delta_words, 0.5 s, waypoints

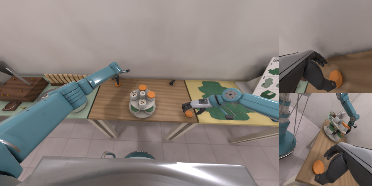R 331 552 261, 0 100 -1, -96 0 29, 63, tips 15 8 124, 21 85 125, 4 86 125. L -195 554 539, 0 100 0, 59 0 -81, 62, tips 15 -8 124, 21 -85 126, 4 -86 126. Base. Head 2 53. Camera 1373, 0 80 60, 100 0 0

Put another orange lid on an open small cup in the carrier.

R right 1 down 1 tipaway 0 open 1t500500500i500500500m500500500 L right 13 up 2 near 12t500500500i500500500m500500500
